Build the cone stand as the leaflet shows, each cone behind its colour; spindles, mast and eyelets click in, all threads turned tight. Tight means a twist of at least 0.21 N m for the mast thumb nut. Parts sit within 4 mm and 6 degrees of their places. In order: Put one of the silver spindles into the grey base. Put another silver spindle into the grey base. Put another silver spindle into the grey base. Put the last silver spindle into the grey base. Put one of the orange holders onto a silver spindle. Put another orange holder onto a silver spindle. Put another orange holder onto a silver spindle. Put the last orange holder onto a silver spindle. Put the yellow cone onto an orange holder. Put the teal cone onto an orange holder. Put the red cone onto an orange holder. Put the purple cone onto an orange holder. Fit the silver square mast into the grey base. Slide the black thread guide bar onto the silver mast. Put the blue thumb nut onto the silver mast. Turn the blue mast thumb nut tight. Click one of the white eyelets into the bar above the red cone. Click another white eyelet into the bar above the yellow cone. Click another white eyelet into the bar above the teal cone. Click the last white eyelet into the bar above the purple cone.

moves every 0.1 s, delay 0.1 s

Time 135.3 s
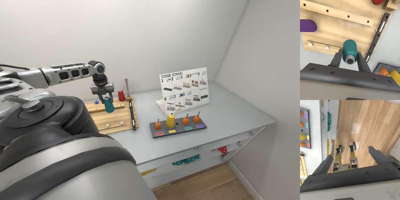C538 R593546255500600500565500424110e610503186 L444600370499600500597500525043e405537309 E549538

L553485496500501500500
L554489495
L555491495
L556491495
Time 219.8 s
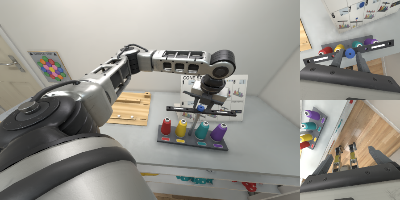C538 R593546255500600500565500424110e610503186 L561579333511598518585500447039e487532345 E549538

L501499500485500509500
L500499499491500506500
hold
hold
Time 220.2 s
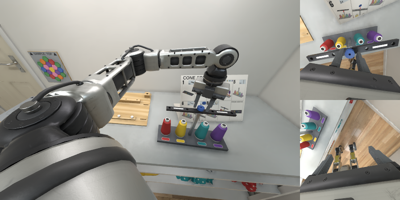C538 R593546255500600500565500424110e610503186 L561579333500600501585500447039e490532345 E549538

hold
L500501501500500500461
hold
L500500500
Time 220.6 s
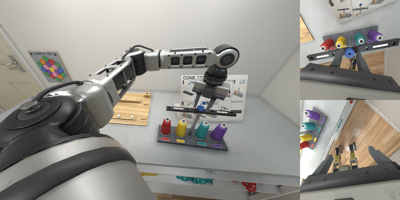C538 R593546255500600500565500424110e610503186 L561579333499600500585501447029e490533345 E549538

hold
L500500500500503500500
L500500500500523500500
L501500500500544500500
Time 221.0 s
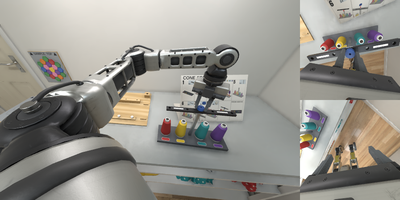C538 R593546255500600500565500424110e610503186 L561579333500600500582501443028e490533345 E549538

L501500500500554500500e499498500
L501500500500553500500
L501500500500540500500
L501500500500527500500
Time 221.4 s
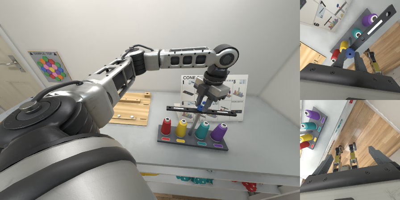C538 R593546255500600500565500424110e610502186 L561579333500600501522501402028e490532345 E549538

L501500500500520500500
L501500499500519500500
L501500499500518499500
L501500499500521499500
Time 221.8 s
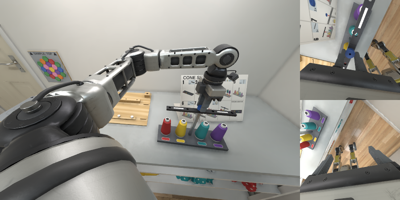C538 R593546255500600500565500424110e610502186 L561579333500600501494501400028e490533345 E549538

L501500499500534500500
L501500499500548500500e500499500
L501500499500554500500
L501500499500556500500
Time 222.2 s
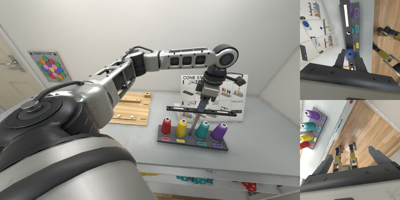C538 R593546255500600500566500424110e610503186 L561579333500600500439500420028e490533345 E549538

L501500499500556500500
L501500499500556500500e499499500
L501501499500556500500
L500501499500556500500
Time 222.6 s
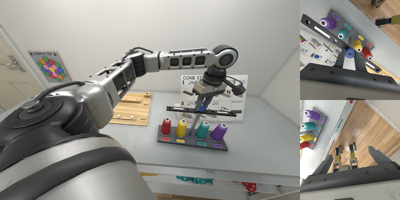C538 R593546255500600500565500424110e610503186 L561579333500600500402500480028e490534345 E549538

L500501499500556500500
L500501499500556500500e500500500
L500501499500556500500
L500501499500557500500
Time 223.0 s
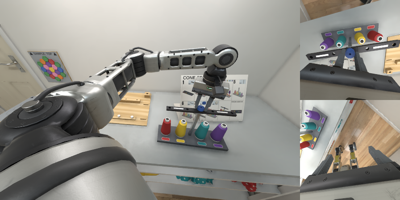C538 R593546255500600500565500424110e610503186 L561579333500600500419500559028e490534345 E549538

L500501499500557500500e500500500
L500501499500552501500
L500501499500533500500
hold
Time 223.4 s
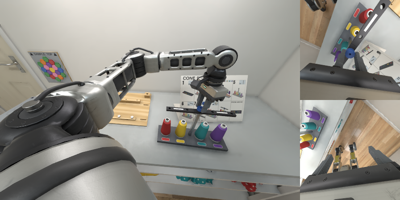C538 R593547255500600500565500424110e610503186 L561580333500600500487500599028e490535345 E549538

L500501499500502500500
hold
L500501499500500500511
hold
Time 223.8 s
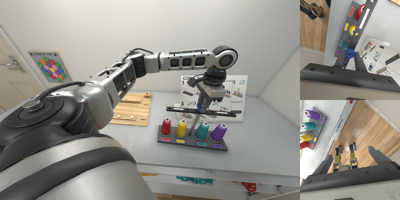C538 R593547255500600500565500424110e610503186 L561580333500600500498500600037e490535345 E549538

hold
hold
L500500501500496500500
L500500501500477500500
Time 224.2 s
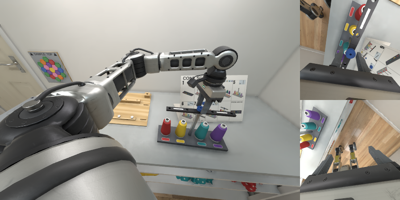C538 R593547255500600500565500424110e610503186 L561580333500600500496500600039e490535345 E549538

L500500500500456500500
Re499500500 L500499500500446500500e500497500
L500499500500445500500
L500500500500445500500
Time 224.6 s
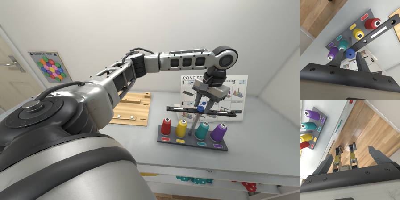C538 R593546255500600500565500424110e610502186 L561580333500600500431500573039e490534345 E549538

L500500500499444500500e500500500
L500500500500444500500
L500500501500444500500
L500500500500445500500e499496500
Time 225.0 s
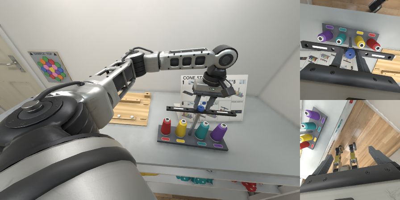C538 R593546255500600500565500424110e610502186 L561580333500600500400500509039e490534345 E549538

L500500500500445500500
L500500500500444500500
L500500500500444500500
L500500500500445500500
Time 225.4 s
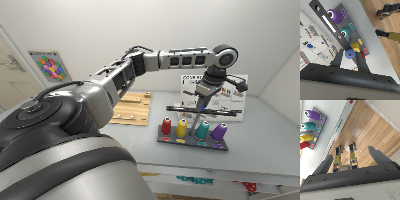C538 R593546255500600500565500424110e609502186 L561579333501600500433501426039e490533345 E549538

L500500500500445500500e499496500
L500500500500444500500
L500500500500444500500
L500500500500444500500
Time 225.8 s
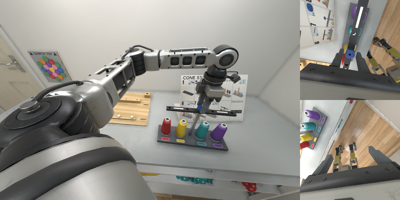C538 R593546255500600500565500424110e610502186 L561579333500600501509501400039e490533345 E549538

L500500500500444500500
L500500500500445500500e499498500
L500500500500445500500
L500500500500444500500
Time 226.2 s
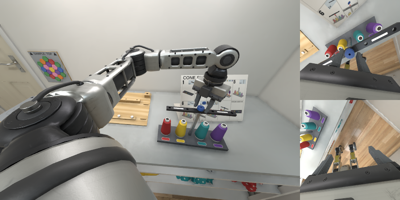C538 R593546255500600500565500424110e610502186 L561579333499600501579501438039e490532345 E549538

L500500500500444499500
L500500500500444499500e499496500
L499500500500445500500
L500499500500445500500
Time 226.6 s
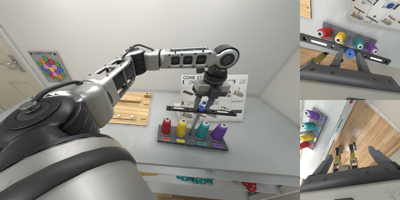C538 R593545255500600500565500424110e609502186 L561579333499600501599501516039e490531345 E549538

L500500500500444500500
L500501500500444500500
L500501500500448500500e500497500
L500500500500467500500
